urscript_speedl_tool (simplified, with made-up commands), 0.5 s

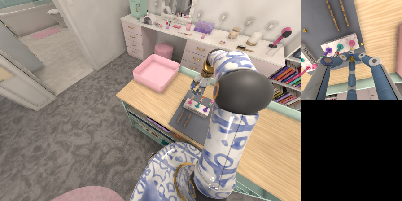R 303 525 426, 1 100 0, -14 0 99, 11, tips 0 -13 147, 11 7 147, -12 8 147. Base. Camera 716, 0 83 56, 100 0 0

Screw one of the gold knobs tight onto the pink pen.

speedl(in_tool([0.001, 0.001, 0.001, 0.01, 0.02, 2.16]), a=5)
rq_move(255)
set_thumb([0.000, 0.000, 0.000])
set_index([-0.002, 0.003, 0.000])
set_middle([0.000, 0.000, 0.000])
set_base([0.000, 0.000, 0.000])
